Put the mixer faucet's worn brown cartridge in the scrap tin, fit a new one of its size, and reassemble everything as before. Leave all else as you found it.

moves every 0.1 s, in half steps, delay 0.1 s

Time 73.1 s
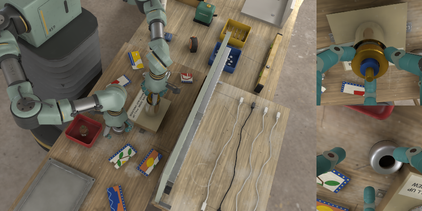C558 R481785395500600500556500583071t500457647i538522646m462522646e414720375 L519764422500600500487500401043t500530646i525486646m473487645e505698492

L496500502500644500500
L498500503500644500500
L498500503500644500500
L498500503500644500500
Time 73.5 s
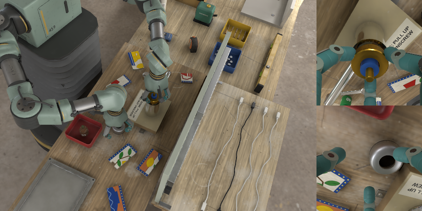C558 R481785395500600500556500583071t500457647i538522646m462522646e414719375 L519764422500600500419500442043t500530646i525486646m473487645e505697492

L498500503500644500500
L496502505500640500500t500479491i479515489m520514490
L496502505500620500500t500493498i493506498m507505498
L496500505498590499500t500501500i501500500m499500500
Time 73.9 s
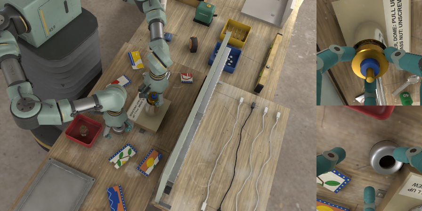C558 R481785395500600500556500583071t500457647i538522646m462522646e414719375 L518764422500600500402500519043t500530646i525486646m473486646e505697491

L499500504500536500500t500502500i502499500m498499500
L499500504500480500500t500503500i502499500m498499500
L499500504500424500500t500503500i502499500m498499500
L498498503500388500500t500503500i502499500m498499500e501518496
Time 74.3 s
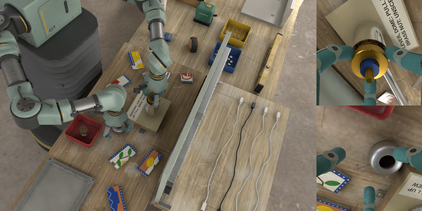C558 R481785395500600500556500583071t500457647i538522646m462522646e414719375 L518764422500600500407500536049t500533646i528484646m471485646e505696491

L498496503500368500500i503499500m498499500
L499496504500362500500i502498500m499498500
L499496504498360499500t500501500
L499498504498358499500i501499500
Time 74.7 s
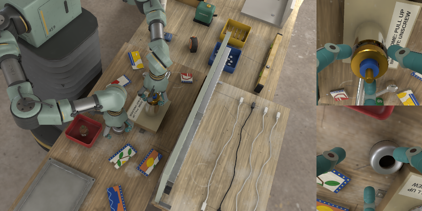C558 R481785395500600500556500583071t500457647i538522646m462522646e414720375 L518764422500600500407500464055t500536646i531483646m469483646e505698492

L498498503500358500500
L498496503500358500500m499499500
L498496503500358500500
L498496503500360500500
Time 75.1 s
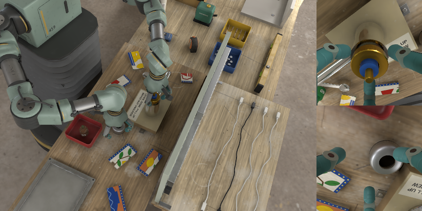C558 R481785395500600500556500583071t500457647i538522646m462522646e414719375 L518764422500600500463500407056t500536646i531482646m469482646e505699492

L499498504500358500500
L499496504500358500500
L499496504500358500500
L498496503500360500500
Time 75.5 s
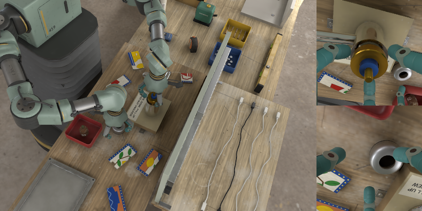C558 R481785395500600500556500583071t500457647i538522646m462522646e414719375 L518764422500600500543501410056t500536646i531482646m468482646e506699492

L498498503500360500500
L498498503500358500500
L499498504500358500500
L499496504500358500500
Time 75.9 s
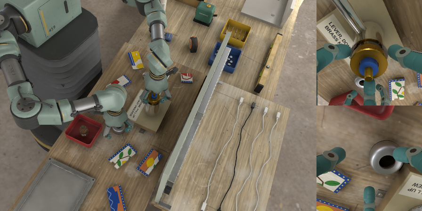C558 R481785395500600500556500583071t500457647i538522646m462522646e414719375 L518764422500600500595500469056t500536646i531482646m468482646e506700492

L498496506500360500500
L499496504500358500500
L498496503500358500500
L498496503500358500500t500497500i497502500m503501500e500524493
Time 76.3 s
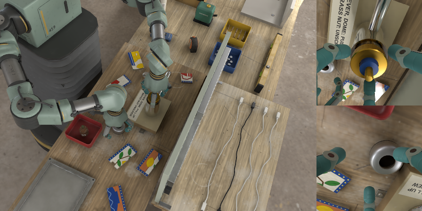C558 R481785395500600500556500583071t500457647i538522646m462522646e414719375 L518764422500600500587500548056t500536646i531482646m468482646e506702492

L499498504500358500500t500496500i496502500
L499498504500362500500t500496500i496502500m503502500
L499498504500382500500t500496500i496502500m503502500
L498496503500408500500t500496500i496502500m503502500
